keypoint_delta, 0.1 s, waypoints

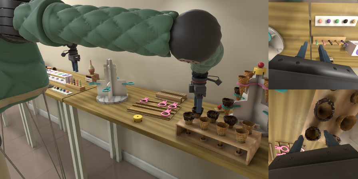R 289 428 918, -1 100 0, -13 0 -99, 71. L -474 371 1561, 0 100 0, -60 0 80, 39. Base. Camera 555, -1 33 94, 100 4 0

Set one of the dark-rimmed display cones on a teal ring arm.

R500516500500501499500500499 L501500500 B500500499
